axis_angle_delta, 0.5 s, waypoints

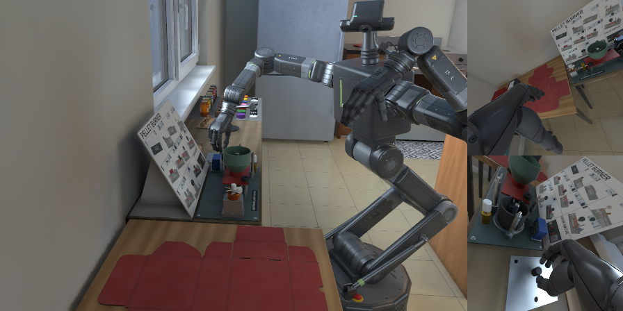R 550 -183 51, 0 0 -100, 77 64 -1, 23, tips 15 28 124, 24 66 125, 6 66 125, -10 40 66, -21 39 59. L 328 428 333, 0 0 -100, -100 0 0, 96, tips 15 12 123, 21 -106 124, 4 -106 125, -13 -107 122, -28 -104 102. Base. Camera 962 1341 630, -27 -89 -36, -96 28 2

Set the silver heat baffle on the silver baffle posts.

right position: 0.0 0.1 0.0; rotation: 0.14 -0.95 -0.27 0.1; gripper: 2.7; thumb: 0.0 -0.2 0.1; index: 0.0 0.2 0.1; middle: 0.0 0.2 0.1; ring: 0.0 0.0 0.1; little: 0.0 0.0 0.1
left position: 0.0 0.0 0.0
base: 0.0 0.0 0.0
